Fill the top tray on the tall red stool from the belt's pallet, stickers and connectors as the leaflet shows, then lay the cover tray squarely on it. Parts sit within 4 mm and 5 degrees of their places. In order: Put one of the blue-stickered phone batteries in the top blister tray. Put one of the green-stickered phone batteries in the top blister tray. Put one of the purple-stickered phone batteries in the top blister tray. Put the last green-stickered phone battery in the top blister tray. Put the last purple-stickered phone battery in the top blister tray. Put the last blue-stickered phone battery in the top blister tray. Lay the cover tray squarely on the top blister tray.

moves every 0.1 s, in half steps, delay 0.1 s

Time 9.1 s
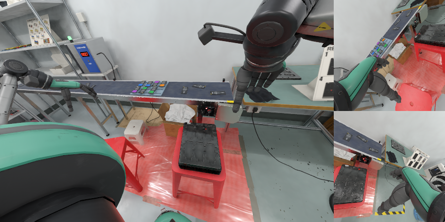C540 R547551314500600500564500577096t515488623i521606624m504606625r487607622l472604602e590524236 L389566356501600500436501423096t515512623i521394624m504394625r487393622l472396602e384558268 E540532

hold
R500504500 L500504500e502506506
R502516500e504504500 L502514500e510528512
R502530502e508514504 L502526502e516548518
R502542502498500502500e510528508 L502538502498500502500e518560522
R502552502e512540510 L500550502e518566520
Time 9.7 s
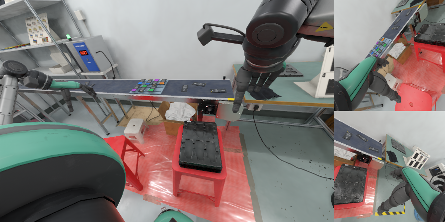C541 R545552313500600500564500577096t515488623i521606624m504606625r487607622l472604602e590522235 L387566354501600500436500423096t515512623i521394624m504394625r487393622l472396602e384559268 E540532

R502554502e514542510 L502552502e518566516
R500548500e512542512 L500546500e516562514
R500542500e510544514 L500542498e514558516
R500540500e510544514 L500540500e514554516
R500540500e510542514 L500538502e512550514
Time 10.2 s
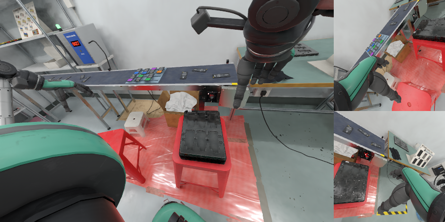C544 R540549308499600500563501578096t515488623i521606624m504606625r487607622l472604602e588517233 L382564347500600499437499422096t515512623i521394624m504394625r487393622l472396602e384560265 E540532

R500540500e510542514 L500538500e512550514
R500538500e510544516 L500538500e512550514
R500534500e510542516 L502536500e510548516
R500540500e510546518 L502540500e512552516
R500542500e510548518 L500540500e512554518
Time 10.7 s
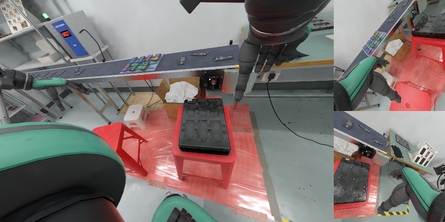C547 R535544303499600500562501579096t515488623i521606624m504606625r487607622l472604602e587513232 L376558340500600499438499421096t515512623i521394624m504394625r487393622l472396602e382557262 E540532

R500540500e509548518 L500540500e511554518
R500538498e509548518 L500540498e511554518
R500536498e507544518 L500538498e511552520
R498534498e507540518 L498536498e511552520
R498528496e505540518 L498532498e511550524
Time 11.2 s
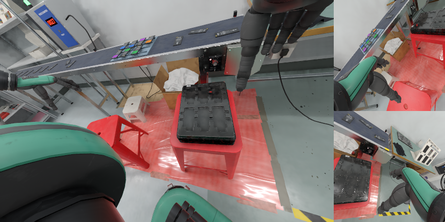C550 R529537296499600500560501580096t515488623i521606624m504606625r487607622l472604602e585508231 L369551331500600499440499420096t515512623i521394624m504394625r487393622l472396602e380554257 E540532

R498518496e503532516 L498522498502500498500e509544525
R498504498502500498500 Le507528518
R498496498
hold
hold
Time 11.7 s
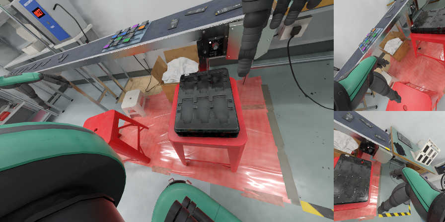C552 R525528292500600501559499581096t515488623i521606624m504606625r487607622l472604602e583503231 L365544324501600501441501419096t515512623i521394624m504394625r487393622l472396602e379552256 E540532

hold
hold
B500503498
B498509494
B496518489
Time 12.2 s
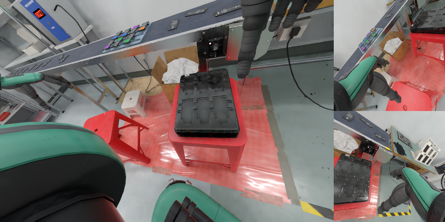C552 R525529292500600500559499581096t515488623i521606624m504606625r487607622l472604602e583503232 L365544325501600500441501419096t515512623i521394624m504394625r487393622l472396602e379552256 E540532

B495526485
B494534480
B492540475
B491546472
B491550470
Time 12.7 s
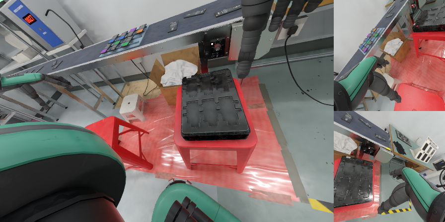C552 R525529292500600500559500581096t515488623i521606624m504606625r487607622l472604602e584503232 L365545324501600500441501419096t515512623i521394624m504394625r487393622l472396602e381552254 E540532

B491554467
B490555466
L500500500 B490556466
R500500498 B490554467
B491552468
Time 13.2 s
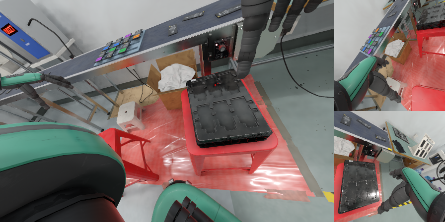C552 R525529292500600500559499581096t515488623i521606624m504606625r487607622l472604602e585503232 L365545325501600500441501419096t515512623i521394624m504394625r487393622l472396602e381553254 E540532

B492548471
B492543474
B493536478
B494529482
B496521487
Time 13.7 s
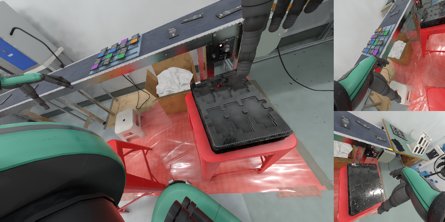C552 R525529292500600500559499581096t515488623i521606624m504606625r487607622l472604602e584503231 L365545324501600500441501419096t515512623i521394624m504394625r487393622l472396602e381552255 E540532

B499513492
hold
hold
hold
hold
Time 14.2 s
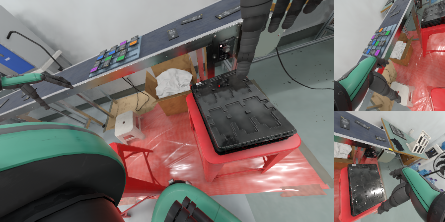C551 R525530293500600500559500581096t515488623i521606624m504606625r487607622l472604602e582503232 L365545325501600500441501419096t515512623i521394624m504394625r487393622l472396602e379553257 E540532

hold
hold
hold
E495498
E478490
E459480
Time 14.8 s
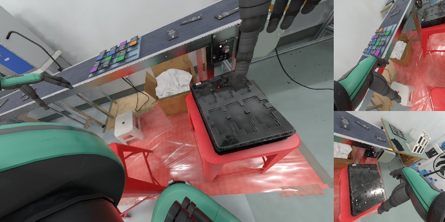C552 R524530293500600500558499581096t515488623i521606624m504606625r487607622l472604602e582503233 L364545324501600500442501419096t515512623i521394624m504394625r487393622l472396602e379553256 E539531

E451476
E462481
hold
hold
hold
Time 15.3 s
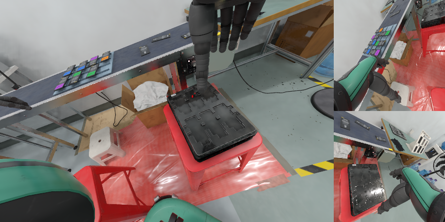C551 R511530295500600501543499590096t515488623i521606624m504606625r487607622l472604602e579504246 L348545297501600500457501410096t515512623i521394624m504394625r487393622l472396602e374553233 E528526

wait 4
Li499500500m500507500r500502500
Li497500500m500533494r500520501l501508504
Li495500500m501555473r501551487l503537506
Lm502549457r502561457l507561486
Li497500500m502526462r502540448l506552460
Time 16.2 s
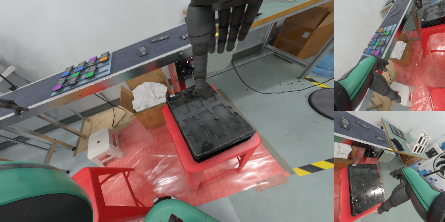C551 R511530295500600501543499590096t515488623i521606624m504606625r487607622l472604602e579504246 L347545296501600500457501410084t515512623i518395624m504431616r488420621l473410608e374553232 E528526

Lm501507480l504524456
Lm500502493r501501488l500503475
Lm500500495r500500498l500500492
R500502504 L500502506t500498501i500507502r500500497l500499495
R509502513495504510500e517500491 L503500520t500492501i500512501e496490498
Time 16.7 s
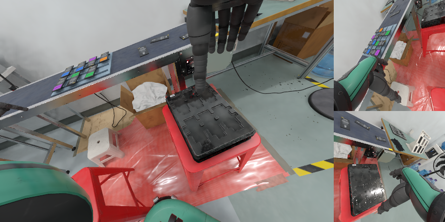C551 R511530295500600501543499590096t515488623i521606624m504606625r487607622l472604602e579504246 L347545296501600500457501410071t515512623i515395624m506457577r490460570l479461563e374553232 E528526

R521504525491506520500e533510486 L506500538500498500500t500488501i500515501e492478494
R538508538488510531500 L509498557498488498500t500487501i500511500r500500499e490470493
R549516547486512541500 L510498569498478496500i500511500e490470501
R559526550481514549500 L512498577498466494500i500505500
R567532550481516551500 L511498579500454492500t500497498i500504500
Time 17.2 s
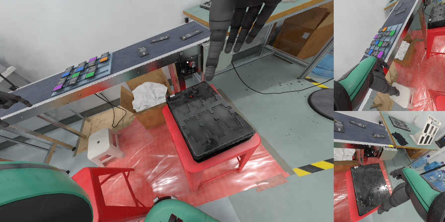C551 R518532301479598494547515587096t515488623i521606624m504606625r487607622l472604602e587510243 L350545307502600499464500407046t515497626i515414626m506456575r490460566l478461559e372548233 E528526

R573538546481516553500 L512496577501450490500t500492499i500503500
R576546540483518555500 L510496571503448490500t500498500i500505500m500500499
R580554535485520555500 L508498565503448490500t500485500i501518498m500500497r500499498l501500499
R584560531487520553500 L509498561503448490500t500496500i500499500m500501500r500499500l501500500
R589564523489522553500 L509498559504450492500t500489499i500506499m500501500r500500499
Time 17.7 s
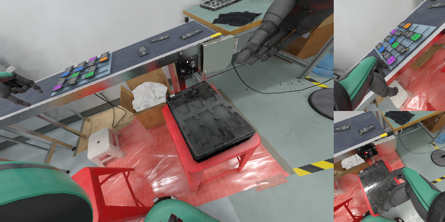C551 R536541310433574490543549576096t515488623i521606624m504606625r487607622l472604602e601529231 L354543325511599501507500400034t515489625i515425625m506456573r490460566l479460559e372545238 E528526

R591568517489524551500 L509498557504450492500t500503500i500491501m500500501r500500501
R596576510491528552500 L509498555504450492500i500494500
R598582502493532552500 L507500552506450492500
R603590492495534550500 L507500552506450492500
R605594486495538546500 L509498551506450492500
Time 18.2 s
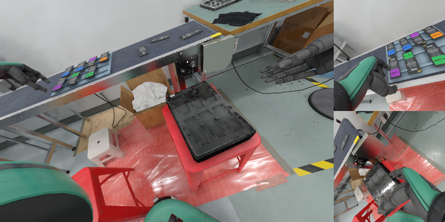C551 R559558313406533506529571564096t515488623i521606624m504606625r487607622l472604602e608547212 L358542340517598510551500414033t515487625i515420625m506457574r490460566l479460559e371541244 E528526

R606600476496542542500 L509498551508450492500
R602606466496544540500 L509500553508450494500
R595610455496544534500 L509500553508450496500
R585614449496544530500 L511500553508450496500
R572618440494544526500 L511500555510450497500
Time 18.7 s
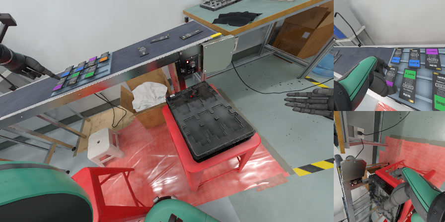C551 R586583305409497541522581555096t515488623i521606624m504606625r487607622l472604602e609557187 L361541353516596524584500445034t515487625i515419625m506457574r490460566l479460559e372536253 E528526

R558622433491544523500e488514425 L511500557510450497500
R538622426489540521500 L511500559510448499500
R523624419487538519500 L512500561512448499500
R503624414485536519500 L512502565512450501500
R487622409485534519500 L510502571510450501500
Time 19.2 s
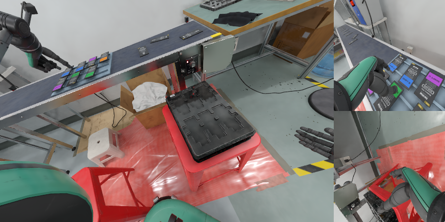C551 R600614287433484572522589541096t515488623i521606624m504606625r487607622l472604602e604563169 L365540368504593537599500489034t515487625i515419625m506457574r490460566l479460559e378526268 E528526

R469614406485532519500 L506506574510452503500
R456608403485530519500 L504510576508458502500
R442598400485528519500 L496516566506470502500
R430592398485526521500 L491518554504482502500
R418580401485526521500 L488516537
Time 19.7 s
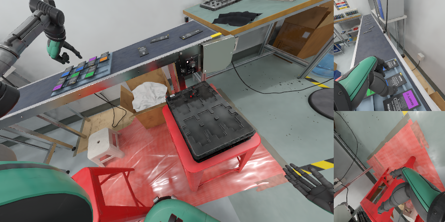C551 R591643263459484590515596524096t515488623i521606624m504606625r487607622l472604602e589572152 L367541386488590543596500527034t515487625i515419625m506457574r490460566l479460559e396514289 E528526

R409568405487526521500 L490512525502498500500
R399554406489528521500 L493508514
R391542410491530521500e385506437
R392528422493530520500 L498504504
R401514438495526518500
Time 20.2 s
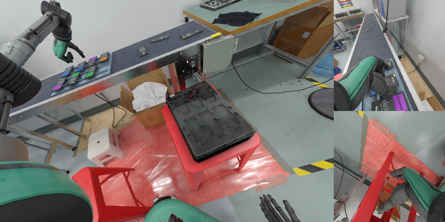C551 R566661239486488598499599512096t515488623i521606624m504606625r487607622l472604602e562576136 L365543392486589544595500531034t515487625i515419625m506457574r490460566l479460559e405514295 E528526

R420504457495522514500e392488470
R441498473497518510500e409488483
R469498486500510506500e448494493
hold
hold
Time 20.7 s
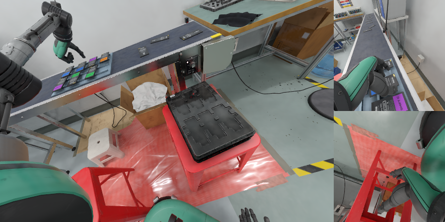C551 R548662230505490599489599511096t515488623i521606624m504606625r487607622l472604602e537574131 L365544392486589544595500531034t515487625i515419625m506457574r490460566l479460559e405514295 E528526

hold
R498500502
hold
R498502502 L498504506
R496502502 L496506506
